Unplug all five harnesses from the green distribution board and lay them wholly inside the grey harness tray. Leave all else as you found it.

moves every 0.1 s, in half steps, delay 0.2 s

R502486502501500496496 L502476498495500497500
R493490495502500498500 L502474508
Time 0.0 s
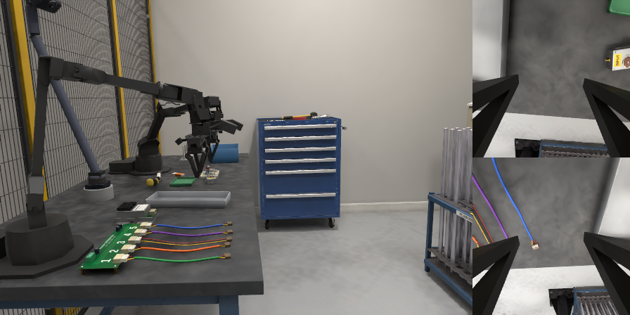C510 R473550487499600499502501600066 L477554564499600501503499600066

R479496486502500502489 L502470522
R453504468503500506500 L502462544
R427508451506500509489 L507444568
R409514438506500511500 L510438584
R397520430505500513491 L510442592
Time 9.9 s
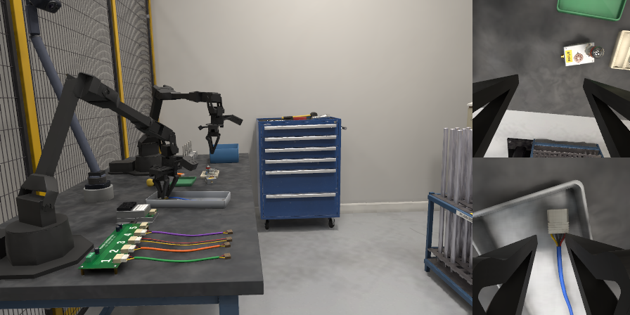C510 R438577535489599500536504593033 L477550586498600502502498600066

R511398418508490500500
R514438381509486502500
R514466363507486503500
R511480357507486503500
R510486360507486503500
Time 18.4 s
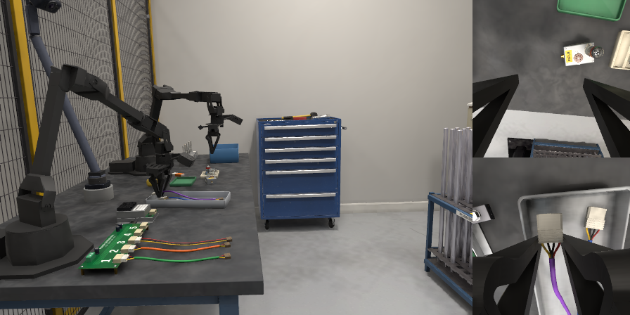C510 R436578525491600501518501598019 L477550586498600502502498600066

R499500504
hold
R499496504502500500510
R499496504
hold
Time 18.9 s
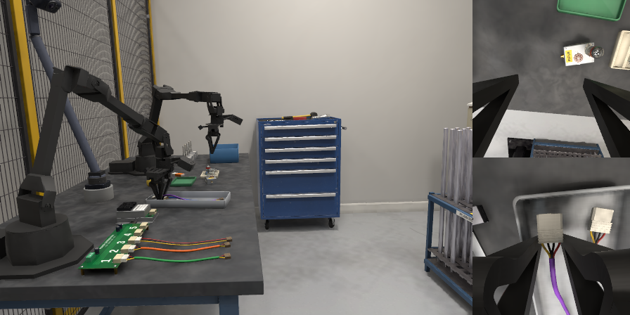C510 R436579525491600501518501598027 L477550586498600502502498600066

hold
R499492504
R499472504
R498446502502500500504
R500404498
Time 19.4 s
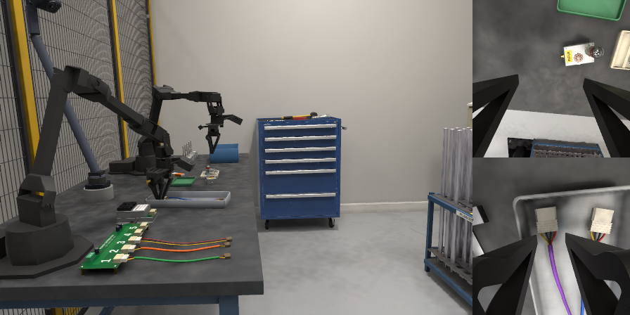C510 R436579525491600501518501598029 L477550586498600502502498600066

R502370489
R508374456510498498500
R514406416508496500500
R518444380507494503500
R518472362505496503500
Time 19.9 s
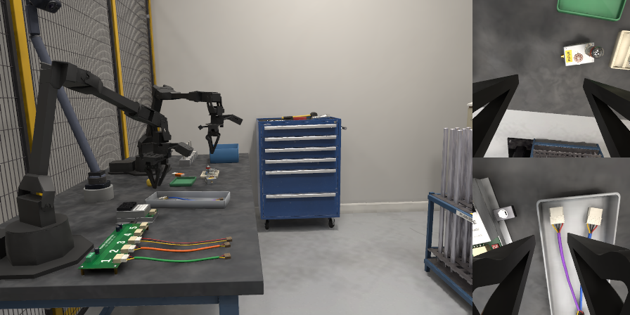C510 R436563516488599500515501599033 L477550586498600502502498600066

R514486359505494503500
R512492359507494503500
R512494359507494503500
R512496359505496503500
R511496357505496503500
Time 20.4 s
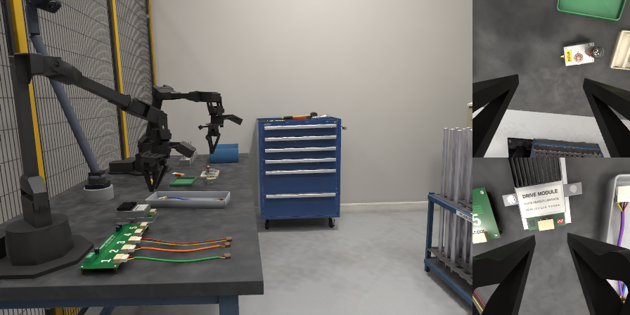C510 R440562487484599501509501600033 L477550586498600502502498600066

R509498356503494504500
R509498356503494504500
R507500358503494504500
R506512364503496504500
R505528377501496504500
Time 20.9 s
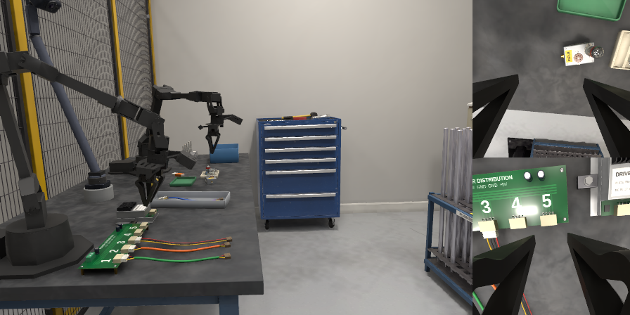C510 R442564458479598502503499600033 L477550586498600502502498600066

R503544410501498504500
R502554445
R499544474
hold
hold
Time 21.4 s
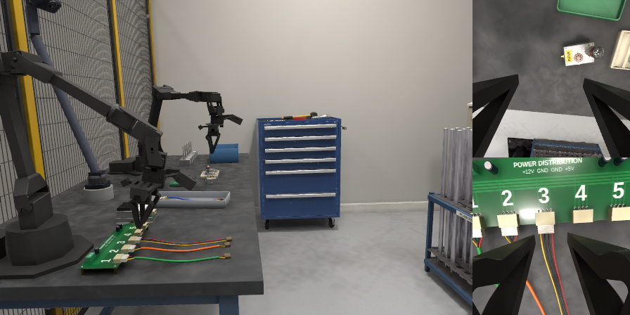C510 R442572444477597502502498600033 L477550586498600502502498600066

R502502498
R502502498
R501510496498498500500
R503522493
R503532495
R503536495
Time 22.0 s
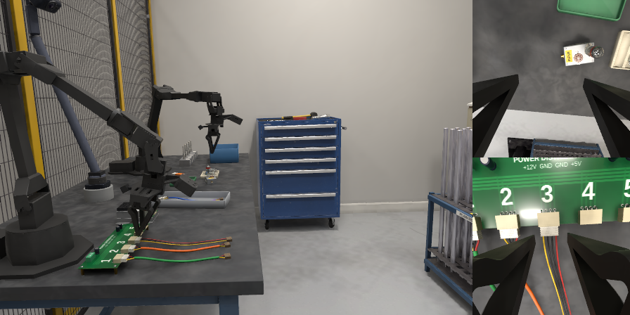C510 R442574443476597501502499600033 L477550586498600502502498600066

R502534498
R502528498
R502518500
hold
hold
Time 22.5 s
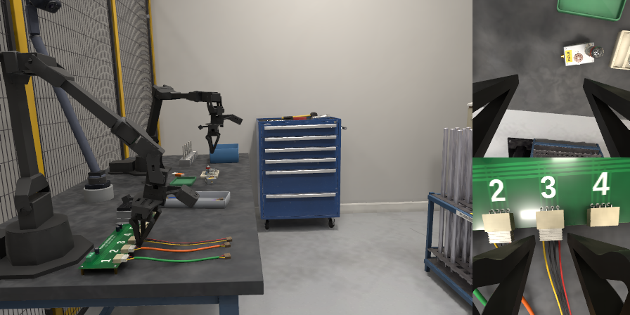C510 R442580443476597501502499600033 L477550586498600502502498600066

hold
R500502500
R500504500500498498467
hold
R502502500
hold
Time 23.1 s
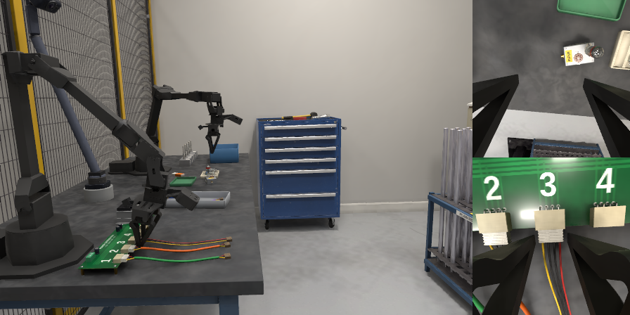C510 R442581443476597501502499600026 L477550586498600502502498600066

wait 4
R516494499500500492500
R531488500502500487500
R542484498503502483500
R551482498502502479500
R557480497502502477500
R560480497
R564478496501502475500
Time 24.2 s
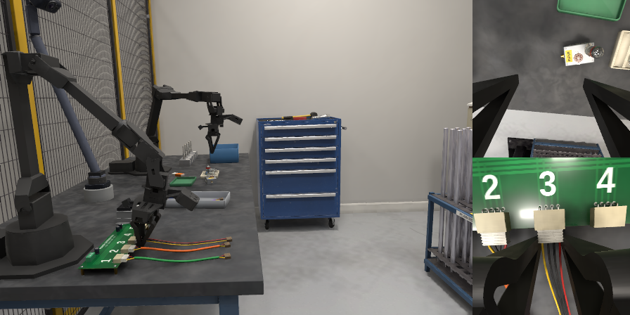C510 R442581443477597501501499600019 L477550586498600502502498600066

R569478497
R571478497
R571478497
hold
R524490497
